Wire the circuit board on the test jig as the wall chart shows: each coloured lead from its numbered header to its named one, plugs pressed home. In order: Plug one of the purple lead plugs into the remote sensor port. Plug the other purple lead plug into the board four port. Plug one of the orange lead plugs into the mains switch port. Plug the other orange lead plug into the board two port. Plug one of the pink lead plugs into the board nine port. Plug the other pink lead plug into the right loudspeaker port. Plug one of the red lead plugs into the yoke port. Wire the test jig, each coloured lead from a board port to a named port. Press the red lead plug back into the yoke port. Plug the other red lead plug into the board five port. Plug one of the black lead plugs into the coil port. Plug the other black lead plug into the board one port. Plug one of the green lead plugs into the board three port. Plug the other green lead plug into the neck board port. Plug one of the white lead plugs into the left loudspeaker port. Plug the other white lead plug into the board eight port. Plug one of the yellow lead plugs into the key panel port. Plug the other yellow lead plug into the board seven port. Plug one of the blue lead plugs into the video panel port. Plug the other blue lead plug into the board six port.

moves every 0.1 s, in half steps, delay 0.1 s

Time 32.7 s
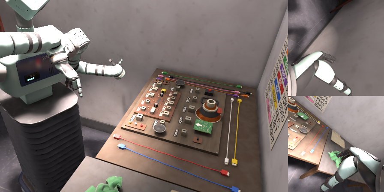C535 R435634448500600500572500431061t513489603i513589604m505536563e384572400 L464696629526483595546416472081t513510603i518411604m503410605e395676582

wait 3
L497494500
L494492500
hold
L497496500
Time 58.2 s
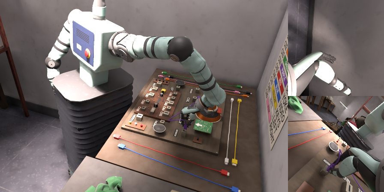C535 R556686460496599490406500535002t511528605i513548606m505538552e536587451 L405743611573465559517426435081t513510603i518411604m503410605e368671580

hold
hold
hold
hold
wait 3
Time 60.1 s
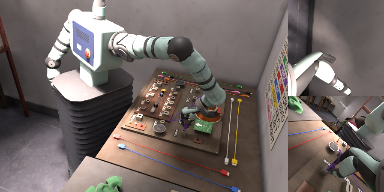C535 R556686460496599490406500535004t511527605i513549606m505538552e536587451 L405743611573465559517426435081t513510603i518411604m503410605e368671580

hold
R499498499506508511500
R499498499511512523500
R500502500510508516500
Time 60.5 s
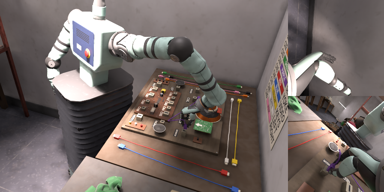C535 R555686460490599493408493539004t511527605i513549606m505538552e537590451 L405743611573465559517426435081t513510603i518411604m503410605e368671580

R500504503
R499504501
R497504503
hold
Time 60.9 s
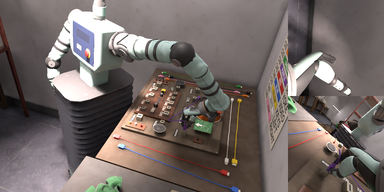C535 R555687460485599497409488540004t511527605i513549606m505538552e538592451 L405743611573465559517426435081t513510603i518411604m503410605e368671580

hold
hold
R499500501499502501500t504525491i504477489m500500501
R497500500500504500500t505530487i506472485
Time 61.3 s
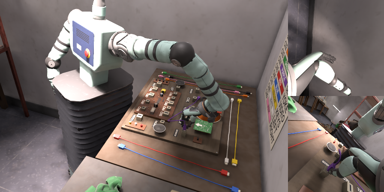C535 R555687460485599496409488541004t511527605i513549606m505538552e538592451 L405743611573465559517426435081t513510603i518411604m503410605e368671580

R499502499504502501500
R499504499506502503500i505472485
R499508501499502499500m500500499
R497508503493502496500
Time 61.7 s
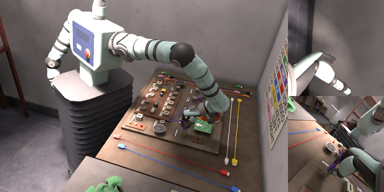C535 R555688460484599499411486543003t511527605i513548606m505538553e538593451 L405743611573465559517426435081t513510603i518411604m503410605e368671580

R500510503494502503500
R503512500500502511500
R506512497505502514500
R504512496510502510500
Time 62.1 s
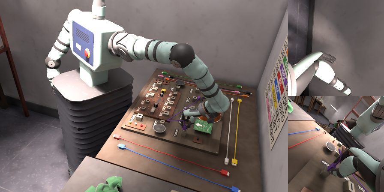C535 R555688460481598497412484544003t511528605i514549606m505538552e540596451 L405743611573465559517426435081t513510603i518411604m503410605e369671580

R499514496507502499500
R494514497502500490500
R493508501494498489500
R493508504492496491500
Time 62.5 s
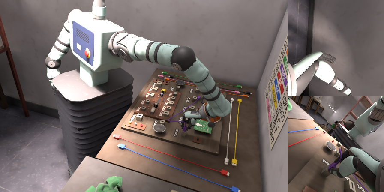C535 R555690460483598500412484545002t510529604i514549606m505538552e539595451 L405743611573465559517426435081t513510603i518411604m503410605e368671580

R497510506493494501500
R500510503498496510500
R499510501503498506500
R497508500504498499500
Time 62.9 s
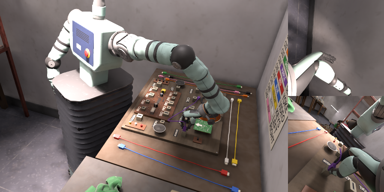C535 R555690460482598496411485543003t511528605i514549606m505538552e540596451 L405743611573465559517426435081t513510603i518411604m503410605e369671580

hold
hold
R499504501t504523491i504478490
R499500501500500500500t501508498i501492498
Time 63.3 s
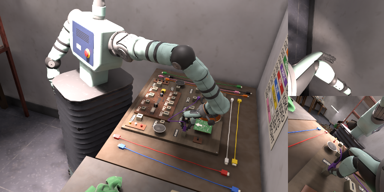C535 R555690460483598497411485542003t511528605i513549606m505538552e539595451 L405743611573465559517426435081t513510603i518411604m503410605e368671580

R499498501t500499500i500501500
R499494501t500499500
R499478501t500498500i500501500
R499458504t501498500i500501500
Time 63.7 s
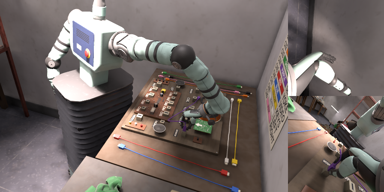C535 R555688460483598498411485542007t510525605i513551607m505538552e539593451 L405743611573465559517426435081t513510603i518411604m503410605e368671580

R501426516t501495499i500505499m500500501
R509402530503498497500t502494500i500508499m500500502
R520404558506498494500t501497500i499506499m500499506
R533420585507498493500t501499500m500497505
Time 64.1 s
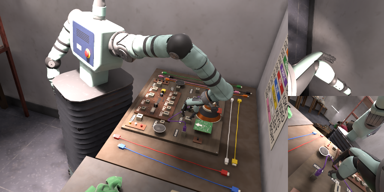C535 R558670467486599499410488541014t512520605i513557605m505537555e534582451 L405743611573465559517426435081t513510603i518411604m503410605e368671580

R541442602507498493500m500499506
R545460612509498492500m500500504
R546476617510496490500t501500500m500501503
R548488618510496490500
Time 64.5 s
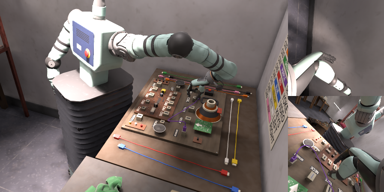C535 R567661487492600503408491539014t512521604i513558605m505536561e536584452 L405743611573465559517426435081t513510603i518411604m503410605e368671580

R546502619510498490500m500500501e552560528
R545512618511498489500m500500501
R544526617511498489500
R541542611510498490500
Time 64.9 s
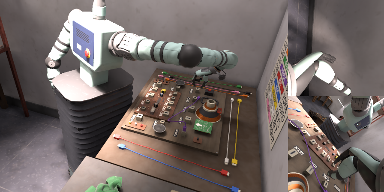C535 R577663513499599510407495536014t513521605i513558605m505536562e547597458 L405743611573465559517426435081t513510603i518411604m503410605e369671580

R538562600509498489500
R533578582509498489500
R520576555
R508564528506500494500
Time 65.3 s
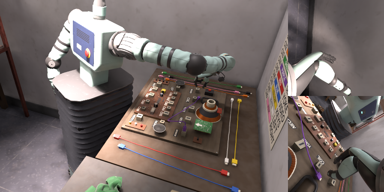C535 R586680534504599516406498533014t513521605i513558605m505536562e558615474 L405743611573466559517426435081t513510603i518411604m503410605e369671580

R503542511
R499520504
R497506500
hold
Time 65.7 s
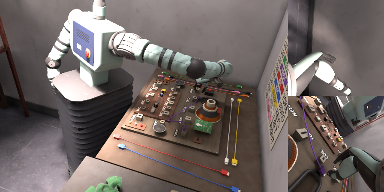C535 R587686535506598518406499533014t513521605i513558605m505536562e558619475 L405743611573465559517426435081t513510603i518411604m503410605e369671580

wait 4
R497496500
hold
hold
R500516497500506497500t500501500
R503536494500512497500t500506499i501494499
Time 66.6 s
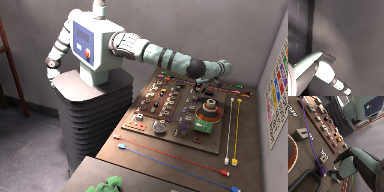C535 R587688535507598518406500535014t513521605i513558605m505536562e558620475 L405743611573465559517426435081t513510603i518411604m503410605e369671580

R503536497501510499500t500501500i500498500
R500528500t501507499i501494499m500500499
R499518499t500498500i500501500m500501500
R497510500
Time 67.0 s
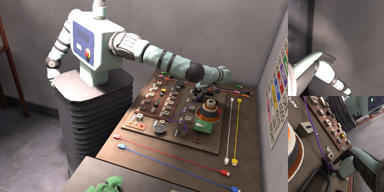C535 R587695534508598518408500539007t513526604i513554605m505536562e558623475 L405743611573465559517426435081t513510603i518411604m503410605e369671580

R494506503m500500501
R493504504
R491504503
R491504503t500499501
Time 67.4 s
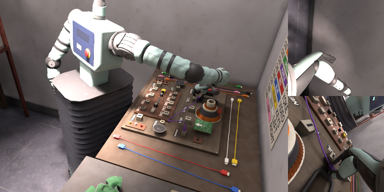C535 R586697534508598518408501539011t513522604i513556605m505536563e557624475 L405743611573465559517426435081t513510603i518411604m503410605e369671580

R494502503
hold
Rt500499500
hold
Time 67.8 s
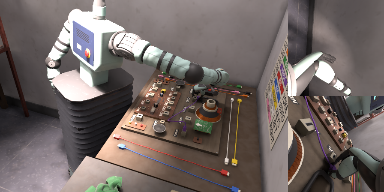C535 R586698535508598518408500539011t513522605i513556605m505536563e557625475 L405743611573465559517426435081t513510603i518411604m503410605e369671580

Rt500504500i500499501
Rt500505500i500497501
Rt500505500i500496500
Rt500506500i500493500
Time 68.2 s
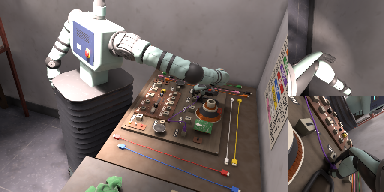C535 R586698535508598518408500539006t513526605i513554606m505536563e557625475 L405743611573465559517426435081t513510603i518411604m503410605e369671580

Rt500505500i500494500
Rt500502499i500498499
Rt501507497i501493497m500500499
Rt501512496i502489496m500500497
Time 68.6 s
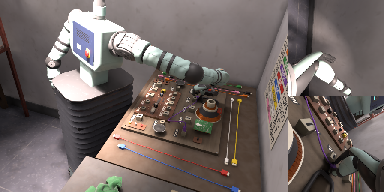C535 R586698535508598518408500539004t513527605i513551605m505536562e557625475 L405743611573465559517426435081t513510603i518411604m503410605e369671580

R499494501t501515495i502487495
R499486501m500500497
R497476500i502487495m500500497
R496458499
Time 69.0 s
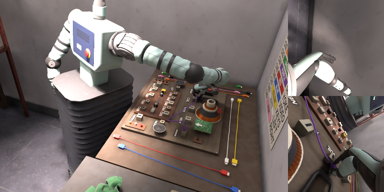C535 R586695535509598518408501539003t512528604i513550605m506537559e557623474 L405743611573465559517426435081t513510603i518411604m503410605e369671580

R493438498499500501500m500500497
R486418491493500504500
R476408484484498507500
R462410475479498510500t502514495m500500498
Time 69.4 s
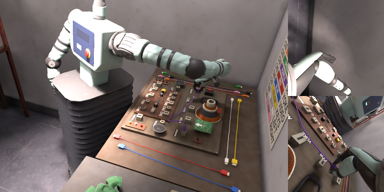C535 R583679532506599513408501539003t512528604i513550605m506537556e557614470 L405743611573465559517426435081t513510603i518411604m503410605e369671580

R450416465473498512500
R440430458467498515500
R431444452463498516500m500501498
R426462447462496518500
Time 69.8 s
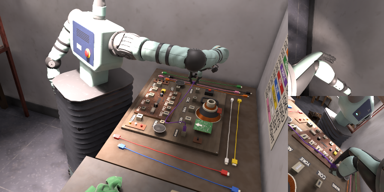C535 R570664523497599490407501538003t513529604i513551605m506537554e553603465 L405743611573465559517426435081t513510603i518411604m503410605e369671580

R422478445459496518500
R422496445459498518500
R423512444459498518500
R426532447459498518500
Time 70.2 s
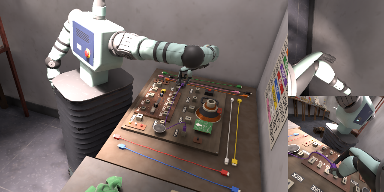C535 R555662511487593464407501536003t513529604i513551605m506538553e551599462 L405743611573465559517426435081t513510603i518411604m503410605e369671580

R430548451460498516500
R444564460466498514500
R459574470473498510500
R475566483482498507500
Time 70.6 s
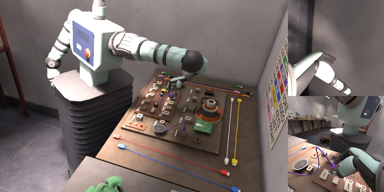C535 R540677499478576439406500534003t513529604i513551605m506538553e552608463 L405743611573465559517426435081t513510603i518411604m503410605e369671580

R489548494491500503500
R494528500497500500500
R496512501
hold
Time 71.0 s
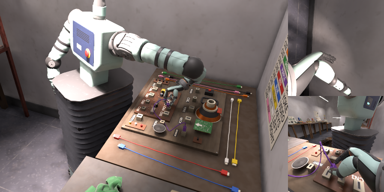C535 R539684498477573435406500534003t513529604i513551605m506538553e553613465 L405743611573465559517426435081t513510603i518411604m503410605e369671580

hold
R500498500
hold
R499498501
R500506503503504492500
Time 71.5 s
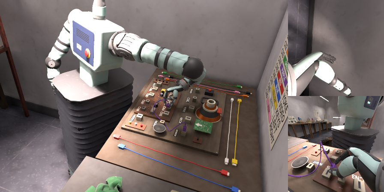C535 R539685498477573435406500534003t513529604i513551605m506538553e553613465 L405743611573465559517426435081t513510603i518411604m503410605e369671580

R503516503504508485500
R503518503
R500514503504500496500
R500504506516498493500
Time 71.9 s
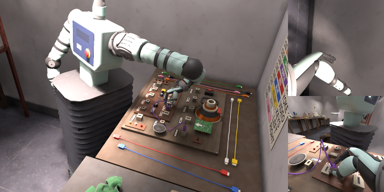C535 R539689499480576438407506537003t513529604i513551605m506538553e553614464 L405743611573465559517426435081t513510603i518411604m503410605e369671580

R501496507526498489500
R500492506531498486500
R500490506534498486500
R500492506536498488500
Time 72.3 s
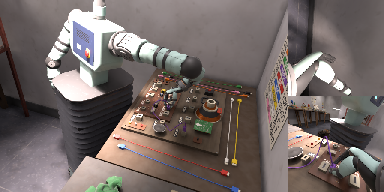C535 R540689500488588454407507537003t513529604i513551605m506538553e548607458 L405743611573465559517426435081t513510603i518411604m503410605e369671580

R500494506536498488500
R501494504533498488500
R501494504530500488500t500513496
R501494504523500489500
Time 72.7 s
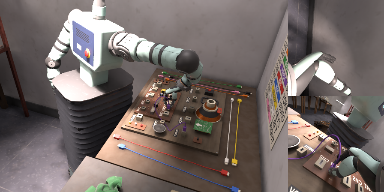C535 R541688502497597478407506537003t514529604i513551605m506538553e543598454 L405743611573465559517426435081t513510603i518411604m503410605e369671580

R500496503516498493500
R500496503
R500492503503500500500
R500482503
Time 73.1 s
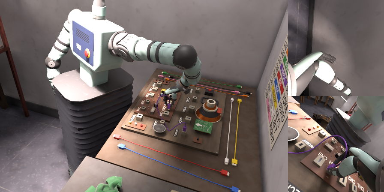C535 R541688502502599487407506537003t513528604i513551605m506538553e542595453 L405743611573465559517426435081t513510603i518411604m503410605e369671580

R499474504
R498482507
R500496508
R503502509
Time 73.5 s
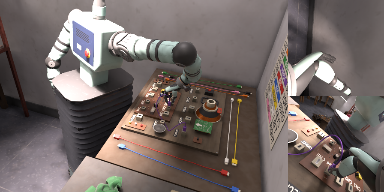C535 R541685503502599488407506537003t513528604i513551605m506538553e541594453 L405743611573465559517426435081t513510603i518411604m503410605e369671580

R503504506
hold
hold
R499498501
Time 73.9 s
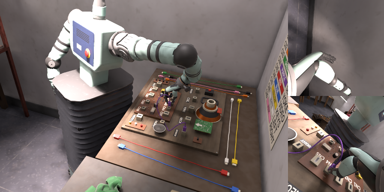C535 R541686504502599488407506537003t513528604i513551605m506538553e542595453 L405743611573465559517426435081t513510603i518411604m503410605e369671580

hold
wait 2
R500498503498494513500
R500500506497490523500
R500502506498492516500
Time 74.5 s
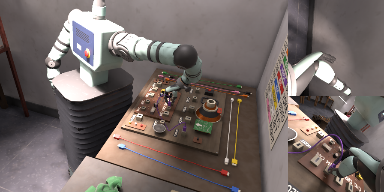C535 R541686504496599487406500534003t513528604i513551605m506538553e544599454 L405743611573465559517426435081t513510603i518411604m503410605e369671580

R500502503
R499504501499500501500
R497506500
hold
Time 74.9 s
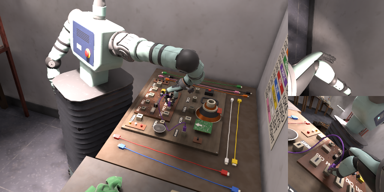C535 R541687505491599486406496532003t513528604i513550605m506538553e545601455 L405743611573465559517426435081t513510603i518411604m503410605e369671580

hold
R499502501500502500500t502517494i503485494
R499502499500504500500t503525489i505477489
R499504499503502500500t503526488i505476488
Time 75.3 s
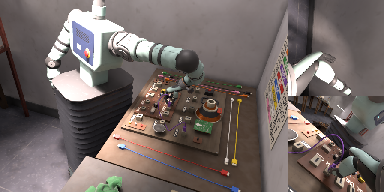C535 R541687505491599486406496534003t513528604i514550605m506538553e544601455 L405743611573465559517426435081t513510603i518411604m503410605e369671580

R499506499507500502500
R497508500501502499500
R499512501494504497500
R500512503494502503500
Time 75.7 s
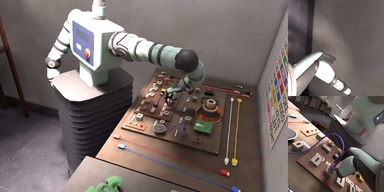C535 R541688504491599488406495535002t513529604i513550605m506538553e544601454 L405743611573465559517426435081t513510603i518411604m503410605e369671580

R503512500497502511500e511520509
R503514497503502514500e508514506
R503514497508504511500
R500510497507502499500
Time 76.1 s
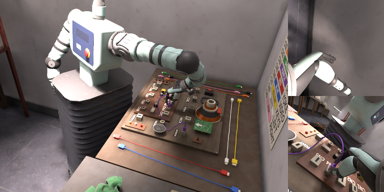C535 R542689505483598488408489536002t514529604i513550605m506538553e546603456 L405743611573465559517426435081t513510603i518411604m503410605e369671580

R494510497503500489500
R493510501496498487500t502523490i505474488
R494512503492498491500
R499512501494496500500
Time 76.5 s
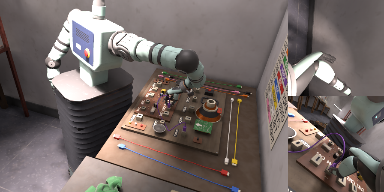C535 R541689505490599488407495536002t514529604i513550605m506538553e545602455 L405743611573465559517426435081t513510603i518411604m503410605e369671580

R501512501497496508500t502525489
R500512500501498507500
R500512497504498499500
hold
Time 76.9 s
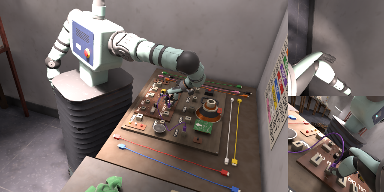C535 R541690505487598487406492534002t514529604i513550605m506538553e546603456 L405743611573465559517426435081t513510603i518411604m503410605e369671580

hold
hold
R499506499t501520492i503481492
R499500501t500507498i501493498
